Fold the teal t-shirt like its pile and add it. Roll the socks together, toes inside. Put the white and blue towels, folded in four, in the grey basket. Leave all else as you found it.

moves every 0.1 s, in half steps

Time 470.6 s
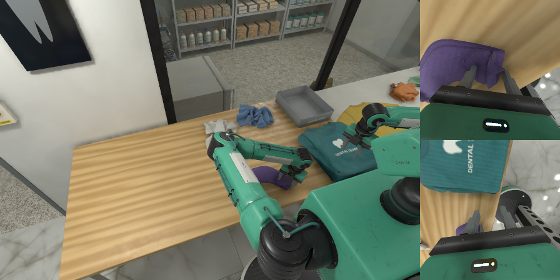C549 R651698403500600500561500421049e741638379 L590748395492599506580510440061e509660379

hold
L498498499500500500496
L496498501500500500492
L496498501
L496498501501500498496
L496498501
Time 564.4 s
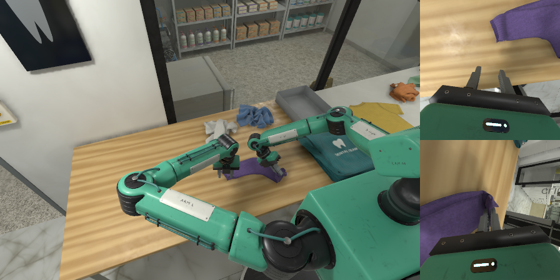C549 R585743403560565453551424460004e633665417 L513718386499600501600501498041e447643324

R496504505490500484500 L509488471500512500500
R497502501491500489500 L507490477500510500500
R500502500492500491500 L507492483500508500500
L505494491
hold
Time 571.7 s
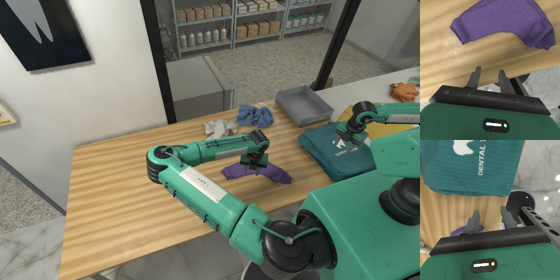C549 R649704413500600500561500421049e736633385 L544717390498600500598502478041e463643351

L577504520502510501500
L574504519500510500500e563502560
Re497496503 L572504519500508500500e561504553
L565504519502508501500e559508546
L562506515502508501500e558508541
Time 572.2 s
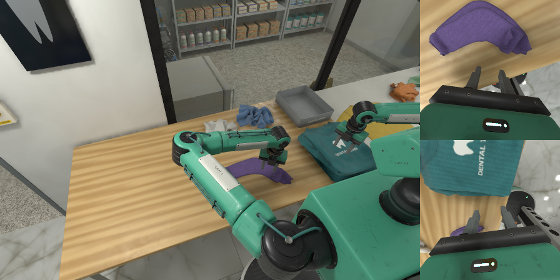C549 R649703413500600500561500421049e736633385 L565718396497600501595503470041e480644366

L557508514500508500500
L553508512500508500497
L551510512502510501500
L547510511502510501500
L541512509502508501500
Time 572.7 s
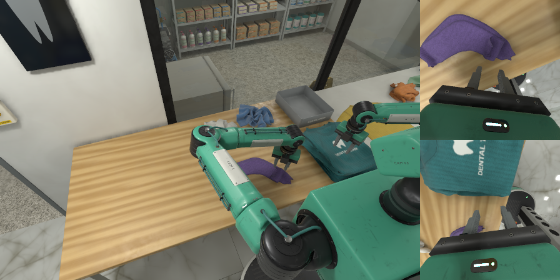C549 R649704413500600500561500421049e736633385 L578721400496600502593504463038e494647375

L537512508502508501500
L532512504500508500500
L528514505500508500500
L524516503502510501500
L523520501502512501500
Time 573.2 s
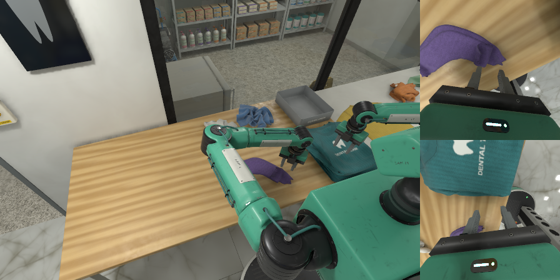C549 R649704413500600500561500421049e736633385 L588726402495600502589505455038e503650379

L520536496500512500500e525516508
L519550493500514500500
L513556492500514500500
L511552491501512498500
L507542490501508498500
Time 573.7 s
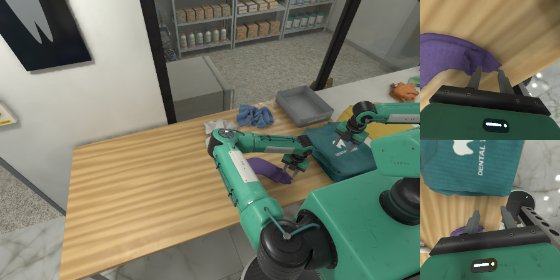C549 R649704413500600500561500421049e736633385 L593739401496600502583505444038e509657380

L502528492502506501500
L499514496
hold
hold
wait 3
L497498497
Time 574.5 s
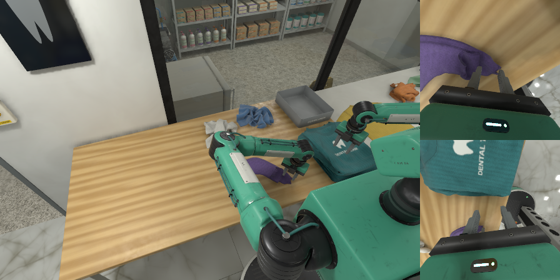C549 R649704413500600500561500421049e736633385 L594743401495600503581506442038e510660380

hold
L497498497
hold
hold
L499500497
L501510496
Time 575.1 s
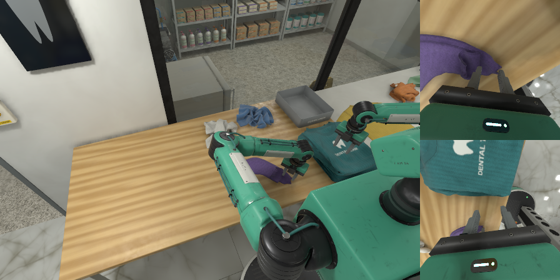C549 R649704413500600500561500421049e736633385 L593743400495600503581506442038e510660380

L504520495
L504524495
L504524495
L501518496
L501508498
